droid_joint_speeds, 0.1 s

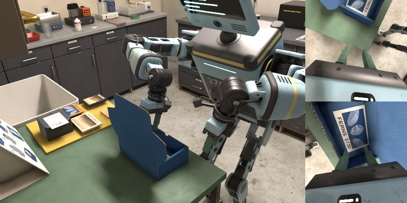R joints 133 18 -101 97 84 -78 -9, 547 -38 956, 31 -1 -95, 95 -1 31, 47. L joints 136 52 -97 99 110 -82 -34, 529 242 1021, 6 -27 -96, -99 -17 -2, 39. Torso joints 387. Base. Camera 1094 653 1562, -56 -68 -48, -75 66 -5

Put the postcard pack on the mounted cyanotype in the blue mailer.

[0.05, 0.76, -0.10, 0.54, -0.34, 0.10, -0.18, 0.59, -0.04, 0.00, -0.02, -0.02, 0.00, 0.02, -0.03, 0.64, 0.012, 0.000, 0.000, 0.00]
